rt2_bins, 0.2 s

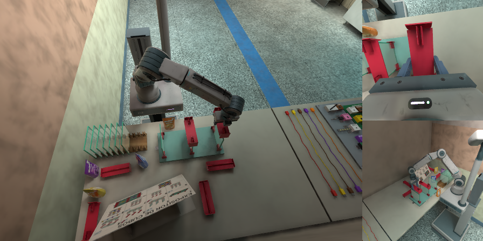R 398 391 1077, -24 2 -97, 4 100 2, 55. Base. Camera 815 121 1825, -52 7 -85, 14 99 -1

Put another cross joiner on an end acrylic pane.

0 132 131 116 127 125 133 150 128 128 128
